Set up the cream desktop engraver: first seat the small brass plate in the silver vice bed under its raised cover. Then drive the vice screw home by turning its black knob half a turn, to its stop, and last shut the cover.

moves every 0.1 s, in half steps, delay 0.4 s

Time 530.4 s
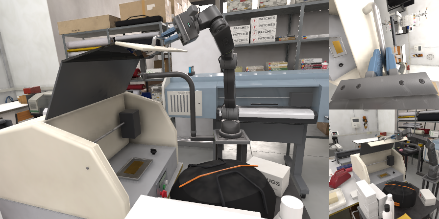C515 R500490436408538487460409515012

R528628485498504478500
R522630489496504478500
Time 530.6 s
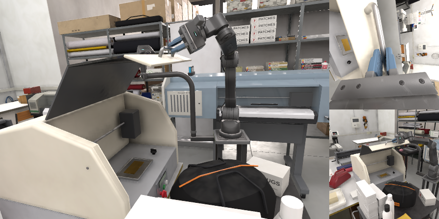C515 R506501434410543488456412516012

R514630489496504478500
R509630491496504478500
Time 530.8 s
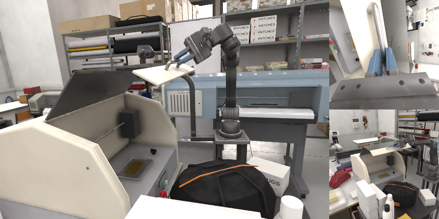C515 R511514432413549490450415518012

R501630494496502478500
R496630495495502479500
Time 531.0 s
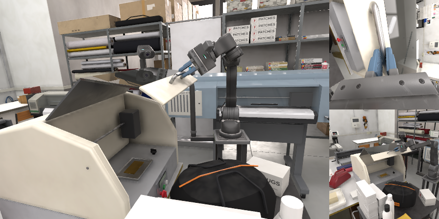C515 R513523432415553490447418519012

R489628499497502480500
R482628500495504479500
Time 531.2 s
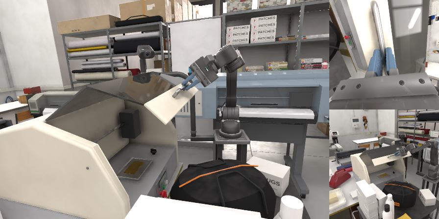C515 R515538431420559491441422520012

R477626501495504479500
R471624503495504479500
